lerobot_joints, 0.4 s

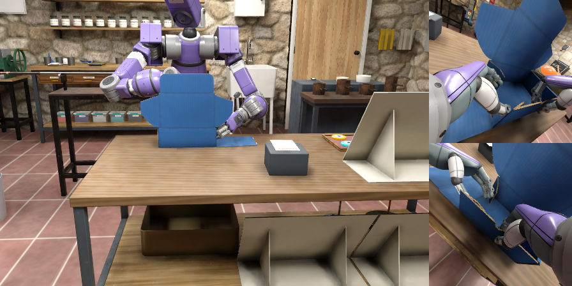R joints 75 37 -63 122 33 -89 61, 458 -63 44, -12 1 -99, 98 17 -11, 0, tips 16 39 124, 21 52 125, 4 49 124, -11 46 121. L joints 44 27 -19 96 81 -51 18, 514 45 45, -17 -87 -47, -98 19 0, 57, tips 16 -11 124, 21 -82 125, 4 -83 125, -12 -83 122. Torso joints 399. Base. Camera 1902 -138 416, -95 14 -29, 14 99 1
{"right_j1.pos": 75.4, "right_j2.pos": 36.6, "right_j3.pos": -63.0, "right_j4.pos": 122.0, "right_j5.pos": 33.4, "right_j6.pos": -89.3, "right_j7.pos": 60.5, "right_grip.pos": 0, "right_thumb_x.pos": 15.7, "right_thumb_y.pos": 38.5, "right_thumb_z.pos": 123.7, "right_index_x.pos": 21.2, "right_index_y.pos": 52.1, "right_index_z.pos": 125.3, "right_middle_x.pos": 4.2, "right_middle_y.pos": 49.1, "right_middle_z.pos": 123.6, "right_ring_x.pos": -11.5, "right_ring_y.pos": 45.6, "right_ring_z.pos": 121.0, "left_j1.pos": 43.7, "left_j2.pos": 27.2, "left_j3.pos": -19.4, "left_j4.pos": 95.7, "left_j5.pos": 81.2, "left_j6.pos": -51.1, "left_j7.pos": 17.5, "left_grip.pos": 59, "left_thumb_x.pos": 16.2, "left_thumb_y.pos": -11.2, "left_thumb_z.pos": 124.4, "left_index_x.pos": 21.2, "left_index_y.pos": -82.3, "left_index_z.pos": 125.2, "left_middle_x.pos": 4.2, "left_middle_y.pos": -83.4, "left_middle_z.pos": 125.4, "left_ring_x.pos": -12.2, "left_ring_y.pos": -83.1, "left_ring_z.pos": 122.1, "t1.pos": 398.5, "forward.pos": 0.0, "left.pos": 0.0, "turn_left.pos": 0.0}

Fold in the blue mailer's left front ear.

{"right_j1.pos": 76.5, "right_j2.pos": 36.3, "right_j3.pos": -62.2, "right_j4.pos": 121.7, "right_j5.pos": 34.8, "right_j6.pos": -90.4, "right_j7.pos": 60.0, "right_grip.pos": 0, "right_thumb_x.pos": 17.3, "right_thumb_y.pos": 66.9, "right_thumb_z.pos": 110.5, "right_index_x.pos": 19.2, "right_index_y.pos": 32.7, "right_index_z.pos": 115.7, "right_middle_x.pos": 4.6, "right_middle_y.pos": 45.8, "right_middle_z.pos": 121.8, "right_ring_x.pos": -11.4, "right_ring_y.pos": 45.0, "right_ring_z.pos": 120.7, "left_j1.pos": 43.5, "left_j2.pos": 32.4, "left_j3.pos": -10.7, "left_j4.pos": 90.3, "left_j5.pos": 94.0, "left_j6.pos": -56.1, "left_j7.pos": 5.8, "left_grip.pos": 100, "left_thumb_x.pos": 15.3, "left_thumb_y.pos": 12.8, "left_thumb_z.pos": 122.0, "left_index_x.pos": 21.2, "left_index_y.pos": -99.2, "left_index_z.pos": 125.3, "left_middle_x.pos": 4.1, "left_middle_y.pos": -100.0, "left_middle_z.pos": 125.0, "left_ring_x.pos": -12.2, "left_ring_y.pos": -99.7, "left_ring_z.pos": 121.2, "t1.pos": 398.4, "forward.pos": 0.0, "left.pos": 0.1, "turn_left.pos": 0.0}
